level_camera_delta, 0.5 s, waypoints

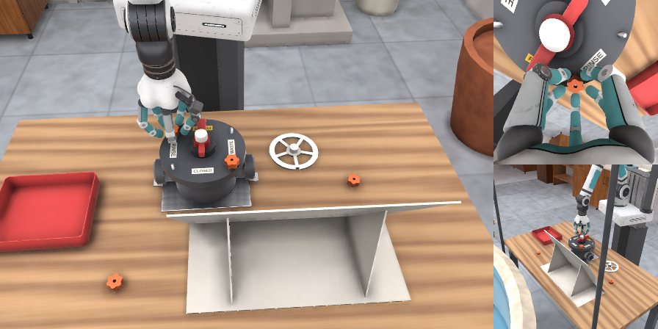R -159 594 609, 0 100 0, -99 0 14, 37, tips 0 -27 147, 25 -8 147, 15 22 146, -16 21 146, -25 -8 146. Camera 724, 1 76 65, 100 -1 0

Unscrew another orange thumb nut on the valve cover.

R500504500500582499482t500507500i494502500m494491500r507492500l511503500
